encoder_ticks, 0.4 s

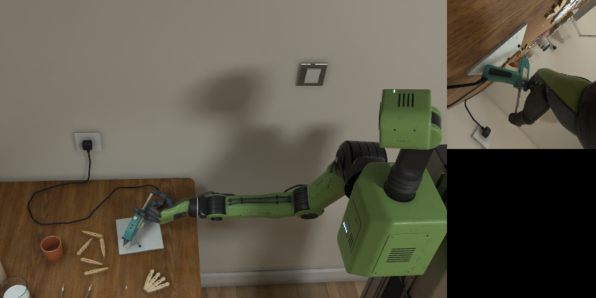R joints 5 23 80 5 -81, 621 -376 118, 78 -61 14, 63 75 -19, 41, tips 20 12 124, 11 94 125, 6 44 74, -10 40 66. Torso joints 691. Camera 544 736 1400, -10 -72 -69, -99 8 6
2104,2307,2955,2103,1129,41,20,12,124,11,94,125,6,44,74,-10,40,66,691

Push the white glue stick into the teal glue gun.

2096,2307,2989,2067,1092,42,20,13,124,12,95,125,6,44,74,-10,40,65,691
